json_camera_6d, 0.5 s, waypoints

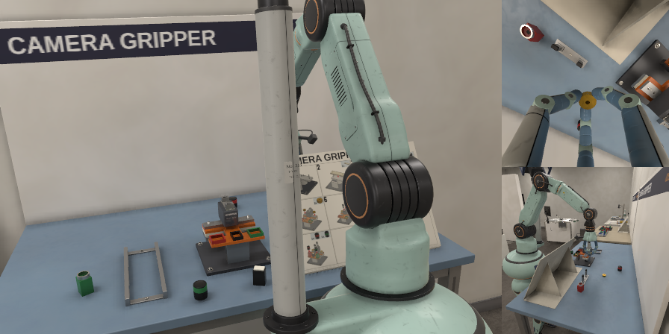R 107 19 1263, 5 95 29, -93 16 -34, 19, tips 0 -14 146, 18 10 146, -15 9 145. Base. Camera 574, -4 -95 -30
{"arm": {"position": [0.107, 0.019, 1.263], "rotation": [0.375, 0.255, -0.891, -0.926, 0.155, -0.345], "gripper": 0.019, "thumb": [0.000, -0.014, 0.146], "index": [0.018, 0.010, 0.146], "middle": [-0.015, 0.009, 0.145]}, "base": [0.000, 0.000, 0.000]}

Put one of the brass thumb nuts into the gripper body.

{"arm": {"position": [0.016, 0.027, 1.181], "rotation": [0.375, 0.252, -0.892, -0.926, 0.149, -0.348], "gripper": 0.004, "thumb": [0.001, -0.002, 0.140], "index": [0.001, -0.001, 0.137], "middle": [-0.001, 0.002, 0.138]}, "base": [0.000, 0.000, 0.000]}
